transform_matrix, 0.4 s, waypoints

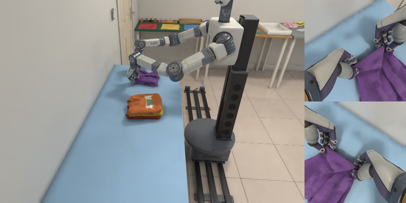R 643 -72 36, -45 25 -86, 89 18 -42, 4, tips 16 39 123, 20 58 126, 4 58 125, -13 53 122, -28 54 109. L 642 51 36, -45 -25 -86, -89 16 42, 4, tips 15 -39 123, 21 -58 125, 4 -58 125, -12 -52 122, -27 -55 109. Base. Camera 428 1546 816, 5 -83 -55, -100 -7 1
right matrix: -0.053 0.889 -0.455 0.643 0.952 0.182 0.246 -0.072 0.302 -0.420 -0.856 0.036; gripper: 0.004; thumb: 0.016 0.039 0.123; index: 0.020 0.058 0.126; middle: 0.004 0.058 0.125; ring: -0.013 0.053 0.122; little: -0.028 0.054 0.109
left matrix: -0.031 -0.894 -0.448 0.642 -0.955 0.159 -0.251 0.051 0.295 0.420 -0.858 0.036; gripper: 0.004; thumb: 0.015 -0.039 0.123; index: 0.021 -0.058 0.125; middle: 0.004 -0.058 0.125; ring: -0.012 -0.052 0.122; little: -0.027 -0.055 0.109
base: 0.000 0.000 0.000

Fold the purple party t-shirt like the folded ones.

right matrix: -0.056 0.894 -0.445 0.644 0.952 0.182 0.247 -0.072 0.301 -0.410 -0.861 0.036; gripper: 0.000; thumb: 0.017 0.051 0.119; index: 0.020 0.049 0.122; middle: 0.004 0.055 0.124
left matrix: -0.033 -0.898 -0.439 0.642 -0.955 0.158 -0.250 0.051 0.294 0.411 -0.863 0.034; gripper: 0.000; thumb: 0.017 -0.051 0.119; index: 0.020 -0.049 0.122; middle: 0.004 -0.055 0.123
